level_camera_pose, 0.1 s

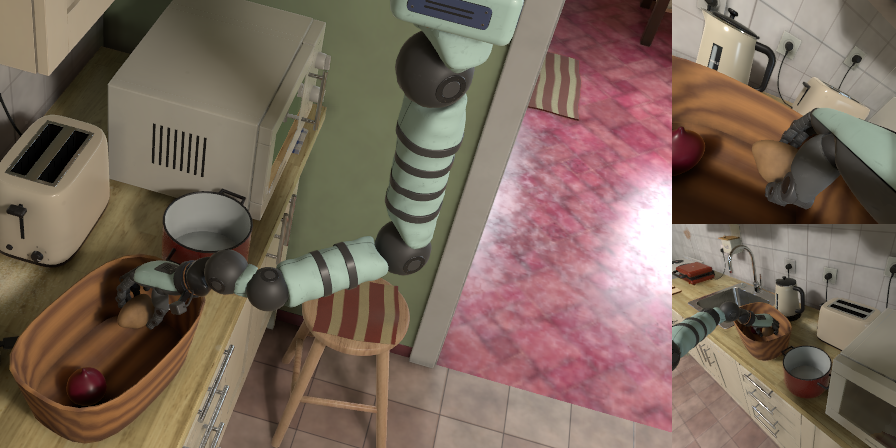R -156 1359 1195, -26 96 -3, -80 -20 56, 49, tips 15 14 124, 23 77 125, 5 78 125, -13 72 121, -33 72 110. Camera 1460, 10 67 74, 99 -15 0
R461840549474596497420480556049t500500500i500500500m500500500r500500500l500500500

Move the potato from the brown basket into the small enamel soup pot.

R464829556469595499419474553034t501520497i499488498m500493498r500497499
